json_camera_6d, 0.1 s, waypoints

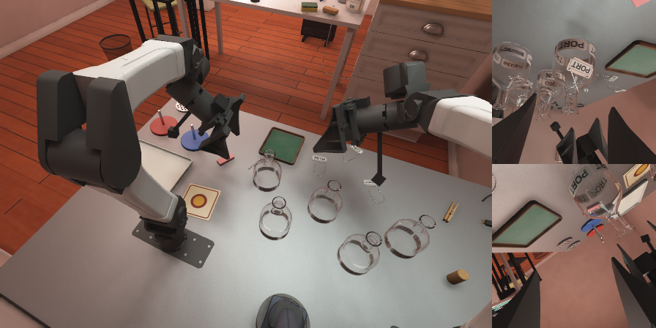R 190 -46 625, -77 6 63, -58 33 -74, 75. L -39 -49 634, 70 56 45, 29 -79 54, 75. Camera 605, 0 -61 -79
{"right": {"position": [0.190, -0.046, 0.625], "rotation": [0.251, 0.942, 0.222, -0.584, 0.330, -0.742], "gripper": 0.075}, "left": {"position": [-0.039, -0.049, 0.634], "rotation": [-0.653, 0.245, 0.717, 0.290, -0.793, 0.535], "gripper": 0.075}}

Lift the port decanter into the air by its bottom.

{"right": {"position": [0.129, -0.026, 0.644], "rotation": [0.467, 0.748, 0.471, -0.319, 0.640, -0.699], "gripper": 0.075}, "left": {"position": [-0.039, -0.049, 0.633], "rotation": [-0.653, 0.245, 0.717, 0.290, -0.793, 0.535], "gripper": 0.075}}
